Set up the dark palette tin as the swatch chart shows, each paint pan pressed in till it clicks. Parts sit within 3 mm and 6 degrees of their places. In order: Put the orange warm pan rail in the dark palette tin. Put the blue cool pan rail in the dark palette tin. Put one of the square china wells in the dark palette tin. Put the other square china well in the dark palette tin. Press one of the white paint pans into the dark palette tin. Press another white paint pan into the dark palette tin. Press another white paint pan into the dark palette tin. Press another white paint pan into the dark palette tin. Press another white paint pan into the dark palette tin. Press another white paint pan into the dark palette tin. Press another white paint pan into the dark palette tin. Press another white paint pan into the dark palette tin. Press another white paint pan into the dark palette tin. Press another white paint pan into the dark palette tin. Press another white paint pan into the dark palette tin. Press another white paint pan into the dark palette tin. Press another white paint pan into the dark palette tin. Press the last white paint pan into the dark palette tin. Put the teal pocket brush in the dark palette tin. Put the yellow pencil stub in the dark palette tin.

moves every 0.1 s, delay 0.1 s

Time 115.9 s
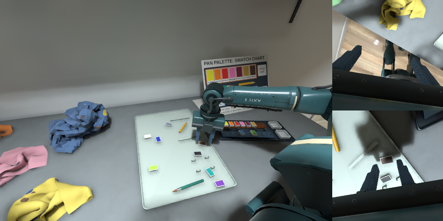C536 R539611352500600500597500475040e603541315 L422552259499600500587501549110e387494193 E470536

hold
hold
R499509500
R499517501
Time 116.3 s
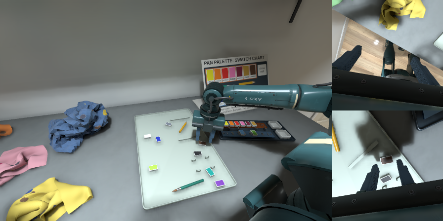C536 R539612352500600500597500475040e603542315 L422552259499600500587501549110e387494193 E470536

R500518501
R500514501
R500508500
hold
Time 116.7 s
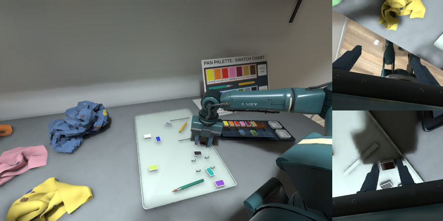C536 R539618353500600500597500475040e602543316 L422552259499600500587501549110e387494193 E470536

R500500500500499500500
R500500500500499500479
hold
hold
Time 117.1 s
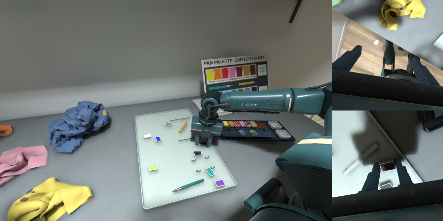C536 R539618352500600500597500476030e602543316 L422552259499600500587501549110e387494193 E470536

hold
hold
hold
R500492500
R502483501500501500500
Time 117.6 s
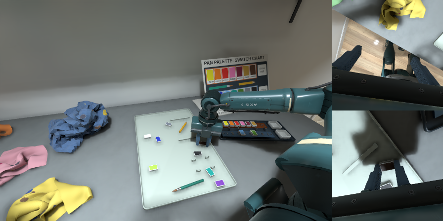C536 R539617352500600500597500476029e602543316 L422552259499600500587501549110e387494193 E470536

R512477505500506500500
R525477510500512500500
R542485517500520500500
R555494522500527500500
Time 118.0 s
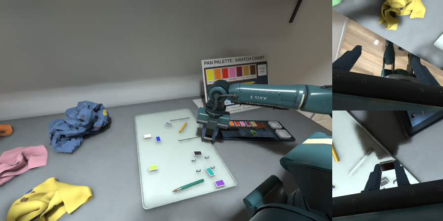C536 R549608357500600500592500460029e608542310 L422552259499600500587501549110e387494193 E470536

R562500524499531500500
R561501524500532500500
R560501524500533499500
R561500525500534499500e505503492
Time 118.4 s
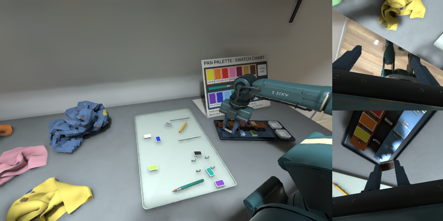C536 R576608367499600499563500422029e613542302 L422552259499600500587501549110e387494193 E470536

R562500525500534499500e502503497
R561500524501533499500
R559501524501531499500
R556504523500528499500
